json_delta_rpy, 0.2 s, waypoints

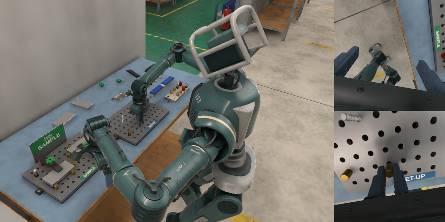R 436 -118 56, 0 -1 -100, -21 -98 1, 15. L 373 349 195, 0 0 -100, 72 -70 0, 110. Base. Camera -1 888 941, 22 -77 -60, -95 -31 5

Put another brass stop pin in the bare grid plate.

{"right": {"position": {"x": 1.0, "y": 0.0, "z": -5.0}, "grip": 0.00}, "left": {"position": {"x": -0.2, "y": 0.0, "z": -0.3}, "rotation": {"roll": -0.1, "pitch": 0.1, "yaw": -0.1}}, "base": {"forward": -0.1, "left": -0.1, "turn_left": 0.0}}
